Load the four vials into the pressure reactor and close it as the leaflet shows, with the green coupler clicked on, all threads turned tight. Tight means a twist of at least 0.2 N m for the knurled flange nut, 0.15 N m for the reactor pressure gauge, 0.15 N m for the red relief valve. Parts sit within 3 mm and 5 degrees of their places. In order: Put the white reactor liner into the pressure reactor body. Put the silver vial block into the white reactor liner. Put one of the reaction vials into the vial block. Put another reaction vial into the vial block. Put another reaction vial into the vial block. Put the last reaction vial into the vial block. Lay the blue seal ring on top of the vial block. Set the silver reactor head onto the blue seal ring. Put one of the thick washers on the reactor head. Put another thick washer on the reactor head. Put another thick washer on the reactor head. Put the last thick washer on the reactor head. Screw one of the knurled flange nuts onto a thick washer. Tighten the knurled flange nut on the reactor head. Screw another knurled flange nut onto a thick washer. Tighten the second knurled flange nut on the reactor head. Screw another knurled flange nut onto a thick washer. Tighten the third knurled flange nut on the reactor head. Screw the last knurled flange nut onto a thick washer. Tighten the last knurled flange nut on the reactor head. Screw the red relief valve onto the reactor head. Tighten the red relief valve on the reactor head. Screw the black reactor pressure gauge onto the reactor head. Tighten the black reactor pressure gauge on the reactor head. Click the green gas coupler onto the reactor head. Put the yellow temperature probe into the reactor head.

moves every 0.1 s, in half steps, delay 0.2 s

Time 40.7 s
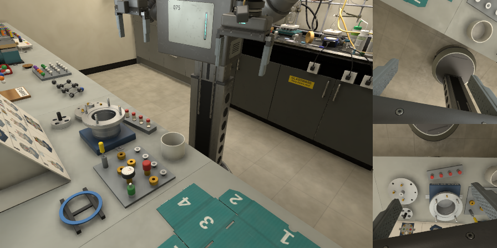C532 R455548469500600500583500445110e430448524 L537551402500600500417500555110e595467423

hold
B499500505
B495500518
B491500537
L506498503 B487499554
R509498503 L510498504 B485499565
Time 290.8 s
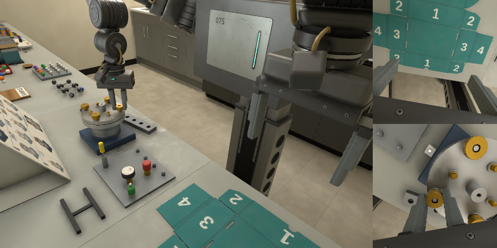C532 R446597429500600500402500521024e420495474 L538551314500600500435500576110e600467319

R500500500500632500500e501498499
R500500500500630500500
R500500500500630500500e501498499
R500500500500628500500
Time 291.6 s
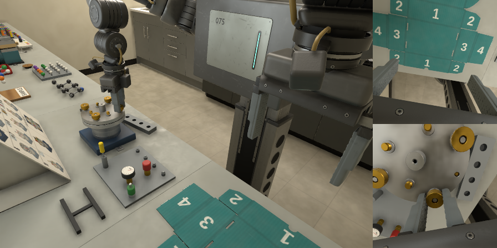C532 R446597429500600500542500591024e420495473 L538550314500600500435500576110e600467319

R500500500500628500500e500498500
R500500500500630500500
R500500500500632500500e501498499
R500500500500624500510
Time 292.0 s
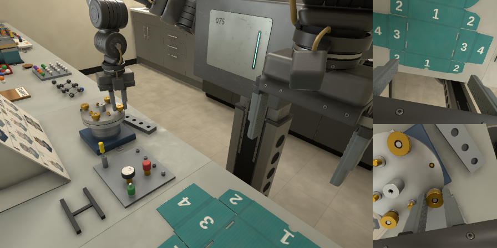C532 R446597429500600500597500524024e420495473 L538550314500600500435500576110e600467319

R500500500500580500507
hold
R500500500500506500500
R500500500500492500500
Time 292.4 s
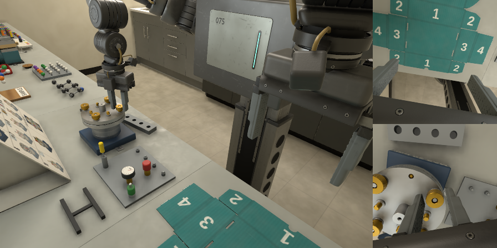C532 R446597429500600500594500466033e420495474 L538550314500600500435500576110e600467319

R500500500500450500500e501498499
R500500500500404500500
R500500500500376500500e501498499
R500500500500372500500
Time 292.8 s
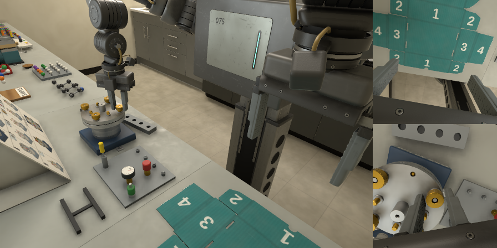C532 R446597429500600500600500498031e420495473 L538551314500600500435500576110e600467319

R500500500500370500500e500498500
R500500500500370500500
R500500500500370500500e500498500
R500500500500370500500
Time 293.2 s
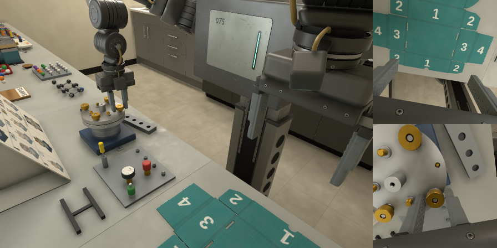C532 R446597429500600500565500576031e420495473 L538550314500600500435500576110e600467319

R500500500500370500500e500498500
R501500501499370499500
R500500500499370499500e501498501
R500500500500370500500
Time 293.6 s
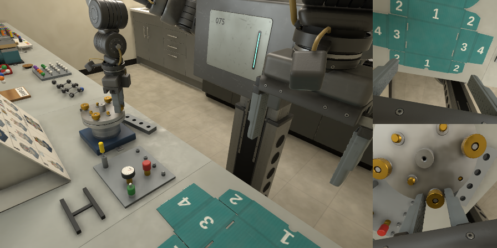C532 R446597429500600500492500600031e420495473 L538550314500600500435500576110e600467319

R500500500499370501500
R501500501499370501500e500500500
R500500500500370500500
R500498500500372500500
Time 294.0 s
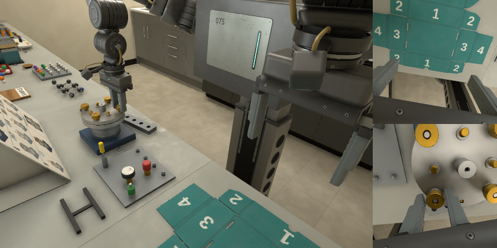C532 R446597429500600500411500546031e420495474 L538550314500600500435500576110e600467319

R500500500500370500500e500502500
R500500500500370500500
R500500500500370500500e501498499
R500500500500370500500
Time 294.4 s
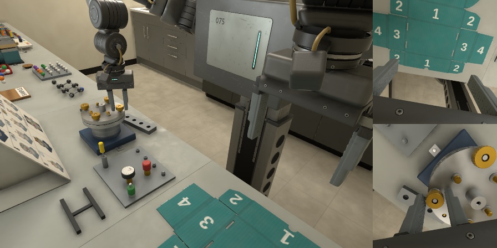C532 R446597429500600500405500470031e420495474 L538551314500600500435500576110e600467319

R500500500500372500500e500498500
R501500501500370500500
R500498500500370500500e501496501
R500500500500378500469
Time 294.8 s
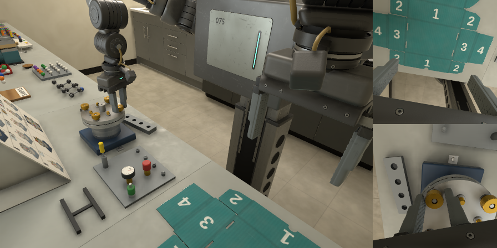C532 R446597429500600500474500403031e420495473 L538550314500600500435500576110e600467319

R500500500500420500500
R500500500500466500500
hold
R501500499499508499500
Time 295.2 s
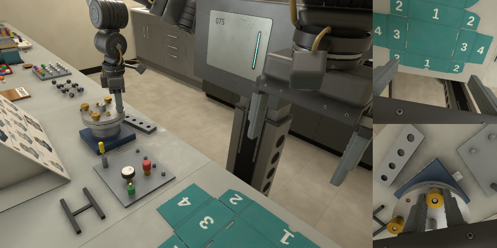C532 R446597429500600500531500405025e420496474 L538550314500600500435500576110e600467319

R500500500499550499500e501496501
R500500500500596500500
R500500500500624500500
R501500499500630500500e499502501
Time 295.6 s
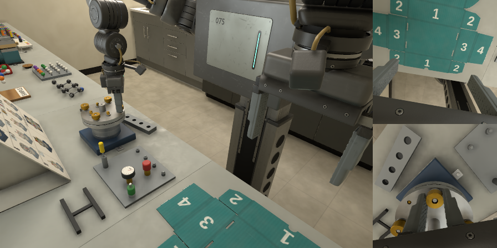C532 R446597429500600500500500400025e420495473 L538550314500600500435500576110e600467319

R501500499500632500500
R501500499500630500500e500498500
R501500499500630500500
R501500499500630500500e500498500
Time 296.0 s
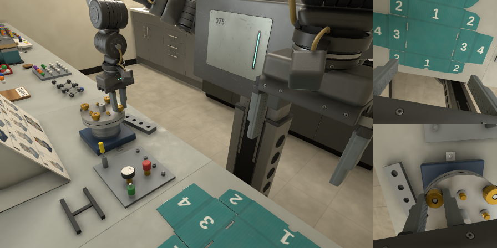C532 R446597429500600500430500429025e420495473 L538550314500600500435500576110e600467319

R501500499500630500500
R501500499500630500500e501496499
R500500500500632500500
R500500500500630500500e501498501
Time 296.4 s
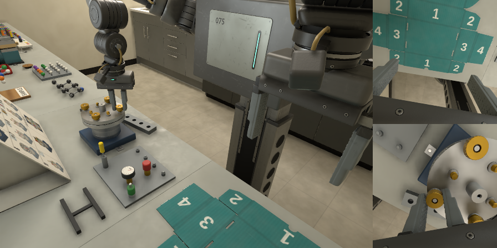C532 R446597429500600500401500511025e420495473 L538550314500600500435500576110e600467319

R500500500500628500500
R500500500500630500500e501498499
R500500500500632500500
R500500500500630500500
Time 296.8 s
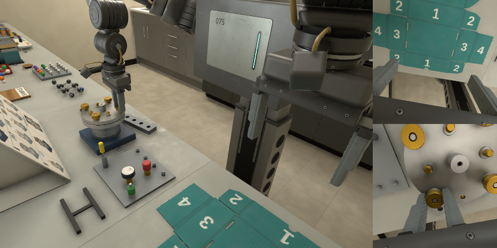C532 R446597429500600500456500590025e420495474 L538550314500600500435500576110e600467319

R500500500500630500500e500498500
R500500500500628500500
R500500500500630500500
R500500500500630500500e500500500
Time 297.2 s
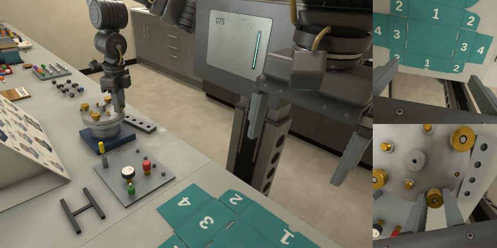C532 R446597429500600500542500591025e420495473 L538550314500600500435500576110e600467319

R500500500500630500500
R500500500500630500500e501496499
R500500500500612500500
R500500500500588500500
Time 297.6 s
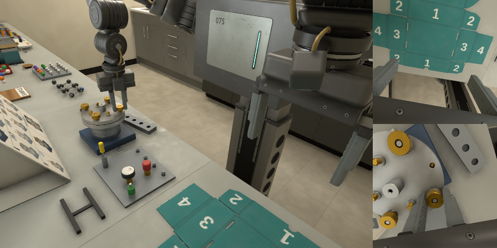C532 R446597429500600500597500526025e420495473 L538550314500600500435500576110e600467319

R500500500500560500500
R500500500500536500500
R500500500500518500500
hold
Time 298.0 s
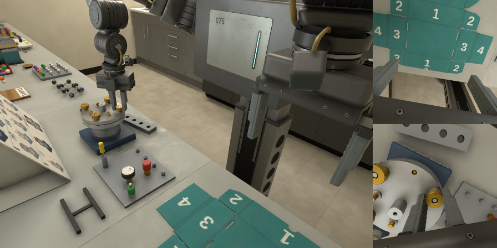C532 R446597429500600500599500483024e420495473 L538550314500600500435500576110e600467319

hold
R500500500500502500510
R500500500500502500507
hold
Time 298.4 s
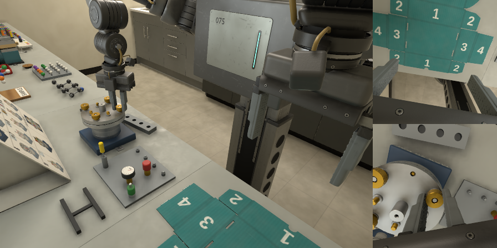C532 R446597429500600500598500479027e420495473 L538550314500600500435500576110e600467319

hold
hold
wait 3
R501482501
R501466499500496500500e512470511
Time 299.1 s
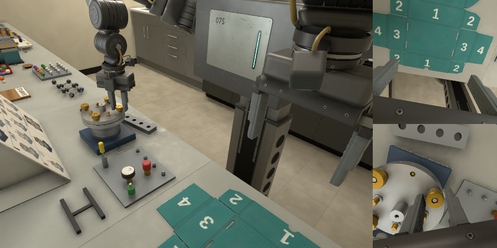C532 R446597429500600500598500478031e420495473 L538550314500600500435500576110e600467319

R507456490500484500500e516464504
R515460478500466500504e518466489
R525484458500434500500e517484456
R536512441500408500500e516502424
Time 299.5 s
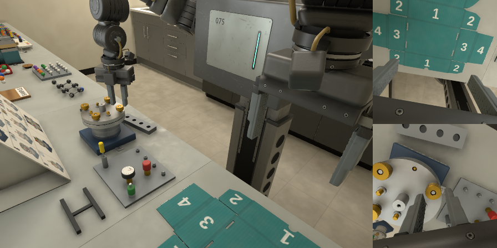C532 R447590427500600500599500489032e423489474 L538550315500600500435500576110e600467319

R541528429500392500500e517516406
R543532428500388500500e522516406
R544532429500388500500
R544532429500386500500
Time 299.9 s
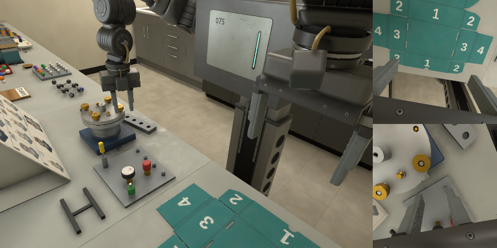C532 R454593416500600500589500546035e425490462 L538550314500600500435500576110e600467319

R546530428499386499500e532522415
R544532429499386499500e541516418
R543532428499386499500
R543532431500388500500
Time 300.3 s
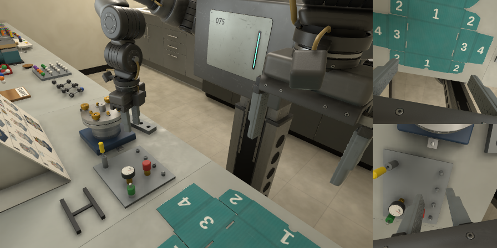C532 R464600399500600500520500598035e433495439 L538550314500600500435500576110e600467319

R543530431497388500500
R542532435497396500500e551516433
R529532451497424500500
R517530473500454500500
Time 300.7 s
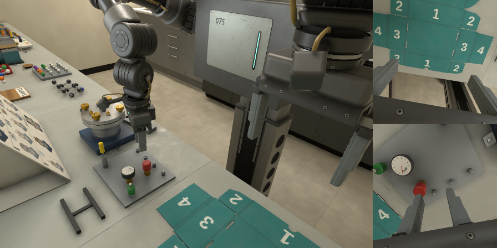C532 R471606387500600500455500589035e440498428 L538551314500600500435500576110e600467319

R507520490500480500500
hold
R497500500
hold
